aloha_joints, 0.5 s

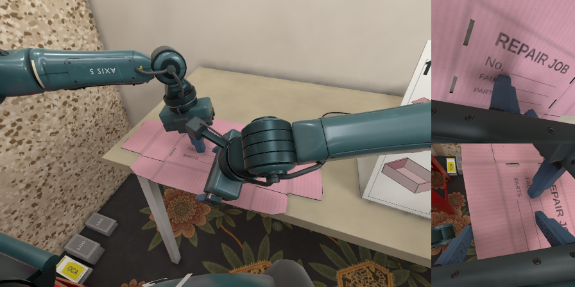R joints 101 11 -103 117 -117 55 24, 372 119 27, 34 49 -81, 93 -3 37, 101. L joints 99 51 -101 105 -76 73 -118, 454 172 15, 1 -26 -96, 18 -95 26, 0. Torso joints 255. Base. Head 17 42. Camera 107 24 369, 71 22 -67, 30 -95 0
[1.727, 0.885, -1.755, 1.830, -1.331, 1.267, -2.057, 0.00, 1.764, 0.195, -1.790, 2.037, -2.048, 0.954, 0.414, 0.92, 0.255, 0.000, 0.000, 0.000, 0.303, 0.741]

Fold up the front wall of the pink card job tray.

[1.702, 0.878, -1.771, 1.822, -1.339, 1.256, -2.063, 0.00, 1.796, 0.231, -1.716, 1.854, -1.683, 0.926, 0.109, 0.91, 0.254, 0.000, 0.000, 0.000, 0.303, 0.741]
